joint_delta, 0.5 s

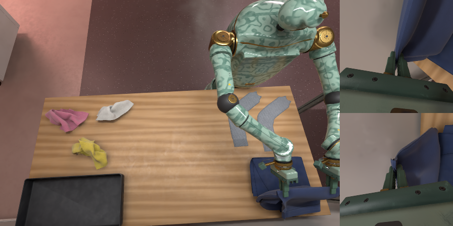R joints 99 8 -100 60 -158 56 148, 773 -32 208, 87 8 -49, -49 -6 -87, 6. L joints 73 20 -50 73 37 -71 -27, 772 179 204, 86 1 -50, -50 0 -86, 7. Torso joints 281. Base. Camera 721 -524 1108, -36 2 -93, 6 100 0

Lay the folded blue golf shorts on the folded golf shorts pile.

R502531484589543567481499 L459523512577580387531498
